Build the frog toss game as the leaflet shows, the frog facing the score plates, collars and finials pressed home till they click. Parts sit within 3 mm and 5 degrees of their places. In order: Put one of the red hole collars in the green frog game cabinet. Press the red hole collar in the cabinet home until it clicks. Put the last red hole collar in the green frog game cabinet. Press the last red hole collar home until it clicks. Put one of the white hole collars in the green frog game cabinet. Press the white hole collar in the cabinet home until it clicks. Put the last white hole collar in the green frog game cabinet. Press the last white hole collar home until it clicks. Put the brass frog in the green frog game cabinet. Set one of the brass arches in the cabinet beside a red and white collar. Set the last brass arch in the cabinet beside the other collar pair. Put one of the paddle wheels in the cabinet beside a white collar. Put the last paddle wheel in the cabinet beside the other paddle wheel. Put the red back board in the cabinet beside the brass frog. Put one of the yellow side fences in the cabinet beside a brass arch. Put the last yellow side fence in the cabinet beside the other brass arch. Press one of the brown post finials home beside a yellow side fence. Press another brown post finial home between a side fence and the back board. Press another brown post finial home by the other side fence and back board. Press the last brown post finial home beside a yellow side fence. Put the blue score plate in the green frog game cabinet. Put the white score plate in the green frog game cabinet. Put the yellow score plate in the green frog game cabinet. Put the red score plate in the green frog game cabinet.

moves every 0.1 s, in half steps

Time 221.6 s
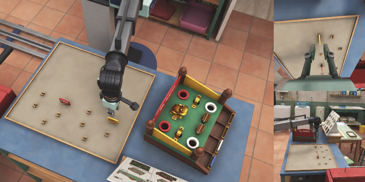C560 R488756373501600500461500408026e491702397

R491564502
R496544501
R498530502
R498518500
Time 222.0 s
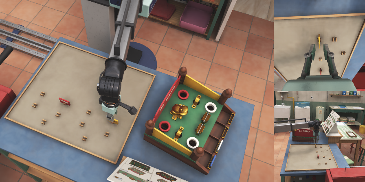C560 R487766373500600500462500407026e490710398

R500510500
hold
hold
hold
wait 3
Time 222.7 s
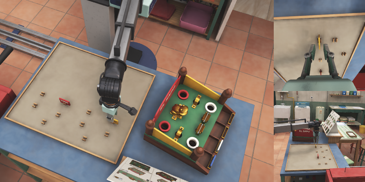C560 R487767373500600500462500407026e491712398

R500518500
R500536500
R500548500
R500544500
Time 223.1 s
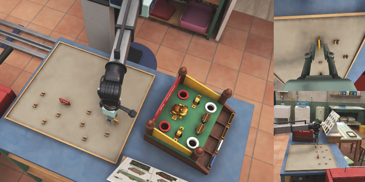C560 R487773373500600500462500407026e491716398

R500534500
R500526500
hold
hold
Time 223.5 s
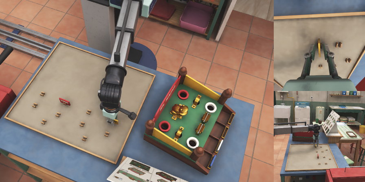C560 R487777373500600500462500407026e491720398

hold
R500500500500500500474
hold
hold
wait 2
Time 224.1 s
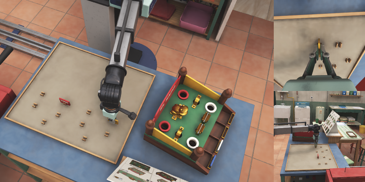C560 R487777373500600500462500407004e491720398

hold
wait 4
R500478500
R500450500
R506410499500502500500
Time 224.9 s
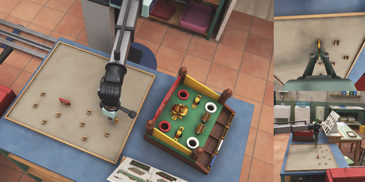C560 R487772373500600500462500407004e491717398

R513380498500504500500
R529360496500510500500
R546354495500518500500
R571360492500528500500
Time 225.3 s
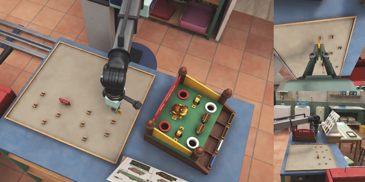C560 R492747373500600499455499411004e494697398

R592374488500538500500
R615396484502548498500
R634418482502554498500
R649442481500560498500
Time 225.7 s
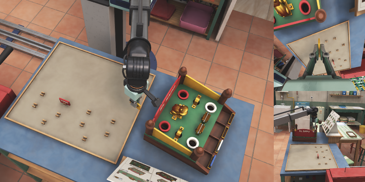C560 R513729370500600500431500427004e511680395

R655462482500562500500
R659480481500564500500
R661494479500566500500
R661504479500566498500
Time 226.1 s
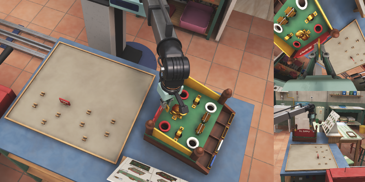C560 R541726367499600500409499460004e535675391

R659514481498566498500
R657522480498564498500
R657528480500564500500
R657536480500564500500
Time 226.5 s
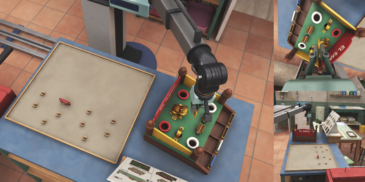C560 R569730364499600500400499498004e560678388

R655544482500564500500
R648558483498560498500
R640574483498558498500
R622592483500550498500
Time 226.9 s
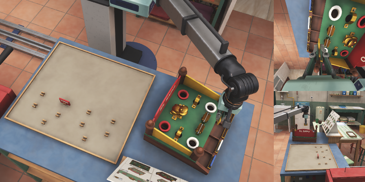C560 R595741361500600500406500534004e584686384

R602606488500542500500
R573602492500530500500
R544588496498518500500
R521568498498510498500
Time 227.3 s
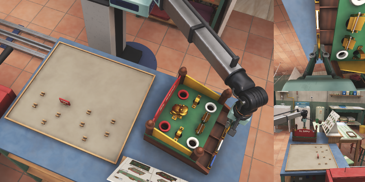C560 R607756359499600500413499549004e597702382

R508550500
R502534498
R500522500
R500512500
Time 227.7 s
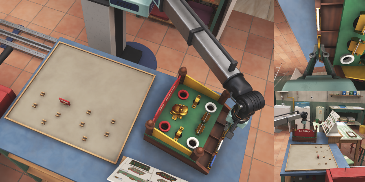C560 R608764359500600500414500551004e598709382

hold
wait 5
R500502500
R500506500
R500510500
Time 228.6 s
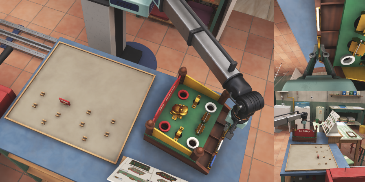C560 R608765359500600500414500551004e598710382

R500512500
R500512500
R500514500
R500514500
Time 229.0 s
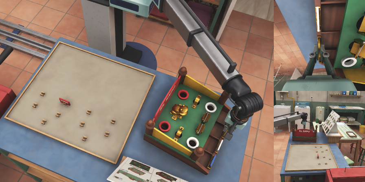C560 R608767359500600500414500551004e598712382

R500512500
R500512500
R500512500
R500512500
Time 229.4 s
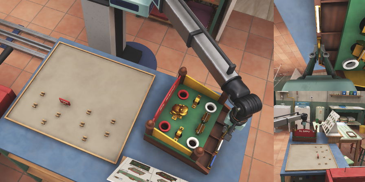C560 R608769359500600500414500551004e598714382

R500512500
R500510500
hold
hold
R500504500
R500502500500500500510
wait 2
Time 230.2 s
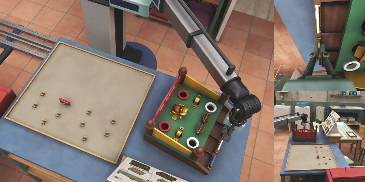C560 R608770359500600500414500551004e598715382

hold
hold
hold
R500496500
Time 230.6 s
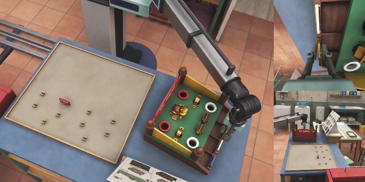C560 R608771359500600500414500551016e598715382

R500476500
R498450500
R489412502500498500500
R477382504500494500510
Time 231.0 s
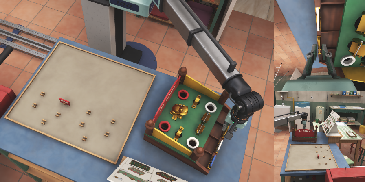C560 R608763359500600500414500551016e597708382

R451368511500486500500
R425370518500478500500
R397390524502470502500
R376410526502466502500
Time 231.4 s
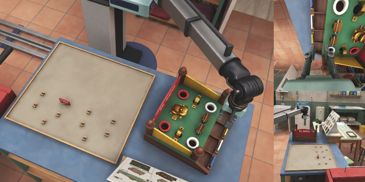C560 R596741362500600500408500540026e587688385

R360434529500462500500
R351450531500460500500
R346466535500456500500
R344478534502456502500
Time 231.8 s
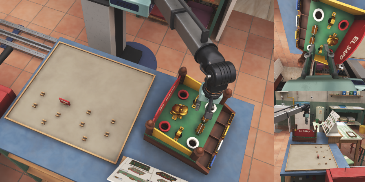C560 R574731366500600500402501520026e564679391

R342490534500456502500
R342496534500456500500
R342504536500456500500
R342508536502456500500
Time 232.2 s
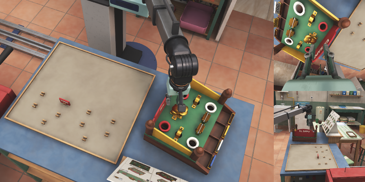C560 R542729373501600500401501490026e539679397

R342512534502456502500
R344516534500456502500
R344520534500456502500
R344522534500456502500
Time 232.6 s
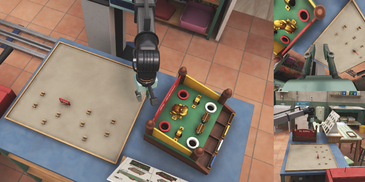C560 R514732379500600500407500463026e514681403

R342524534500456502500
R344526534500456500500
R344528534500456500500
R346530535500456502500
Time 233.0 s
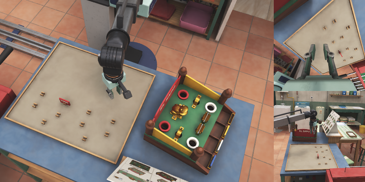C560 R486736384501600500420501440026e490685408

R347536533500458502500
R349542533500458502500
R349548533502458502500
R353554532500458502500
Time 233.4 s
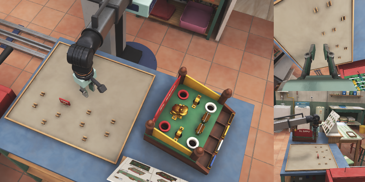C560 R459743390500600500439500421026e467691413

R361566531500460502500
R374576528500464500500
R402578521500472500500
R432572515500482502500
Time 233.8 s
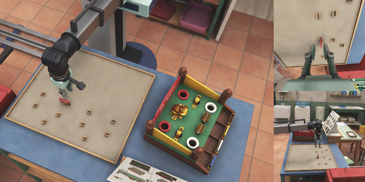C560 R436756395501600500458500409026e447702417

R462560509500490502500
R480546506500494502500
R489532502
R496522501
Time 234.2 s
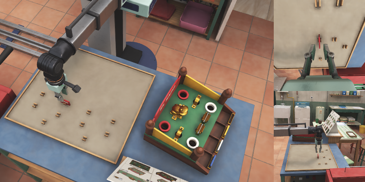C560 R431765396500600500462500407026e442710418

R498512500
hold
hold
hold
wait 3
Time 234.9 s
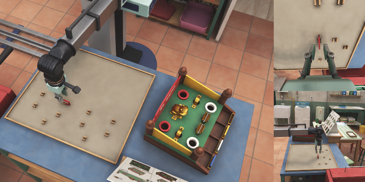C560 R431767396500600500462500407026e442712418

R500518500
R502538500
R502548500
R500544500
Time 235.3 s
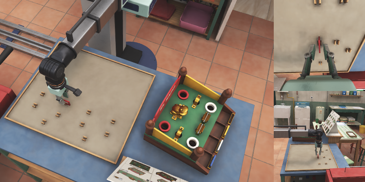C560 R431772396500600500462500407026e442716418

R500532500
R500526500
hold
hold
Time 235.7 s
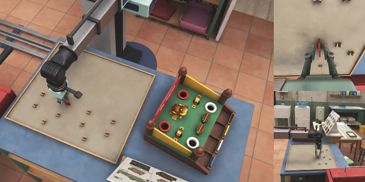C560 R431777396500600500462500407026e442720418

hold
R500500500500500500474
hold
hold
hold
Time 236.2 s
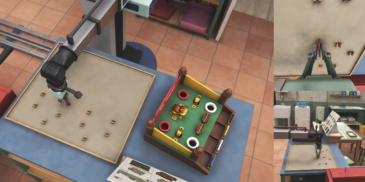C560 R431777396500600500462500407004e442720418

hold
hold
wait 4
R500478500
R502450500
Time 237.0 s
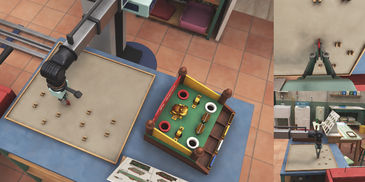C560 R431775396500600500462500407004e442720418

R511410498500504500500
R525384497502506500500
R552370494502514500500
R579372491500520500500
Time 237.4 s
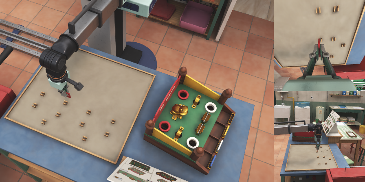C560 R435758395500600500459500409004e446704418

R607388487500528500500
R626406484500534500500
R640426483500538498500
R650442483500538498500
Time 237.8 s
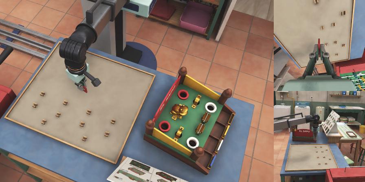C560 R459738393499600500440499420004e464688416

R655456482500540498500
R656466482500540498500
R657470480500542498500
R658472483500542500500
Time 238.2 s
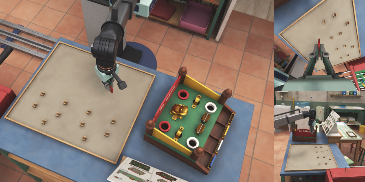C560 R483733390500600500424500435004e488682414

R659474481500542500500
R659476481500542500500
R657474480498542498500
R656474482498542498500
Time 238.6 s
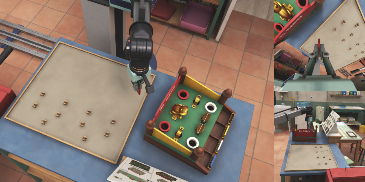C560 R515727387499600500408499460004e513678411

R658474483500542498500
R659476481500542498500
R659476481500542498500
R657474480500542498500
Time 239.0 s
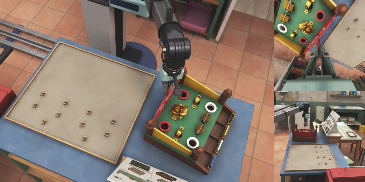C560 R540724384499600500402500482004e537674408

R656474482500542500500
R659474481500542500500
R658478483500542500500
R659482481498542498500
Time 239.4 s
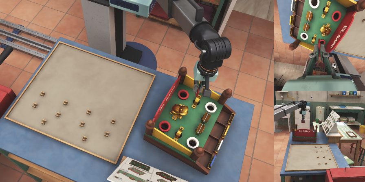C560 R571719381499600500401499511004e562670404

R659494481498542498500
R656512482500542498500
R650538483500540498500
R638566483500536500500
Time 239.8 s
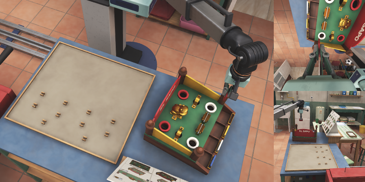C560 R599722378500600500406500535004e586671400

R619596485500532500500
R596620489500526500500
R569636493498518498500
R546640495498512498500
